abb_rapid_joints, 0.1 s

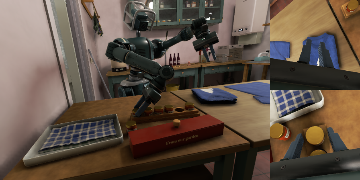R joints 87 40 -113 64 -103 103 -32, 484 -443 871, -38 -55 -74, -83 56 0, 57. L joints 106 2 -100 58 -86 67 -18, 631 -48 1066, 43 -19 -88, -88 -30 -36, 18. Torso joints 385. Base. Camera 888 -768 1105, -76 60 -26, 64 77 -8
T_ROB_R: MoveAbsJ [87.2,39.9,-113.2,63.7,-102.7,102.8,-31.5], vmax, fine, tool0;
T_ROB_R: g_MoveTo 57.2;
T_ROB_L: MoveAbsJ [105.7,2.4,-100.3,57.5,-86.4,66.5,-18.2], vmax, fine, tool0;
T_ROB_L: g_MoveTo 18.3;
Set_torso [385.1];
Set_base [0.0,0.0,0.0];

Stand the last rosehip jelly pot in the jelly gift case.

T_ROB_R: MoveAbsJ [88.3,40.5,-113.0,64.7,-102.6,103.9,-31.6], vmax, fine, tool0;
Set_base [0.0,-0.2,0.0];
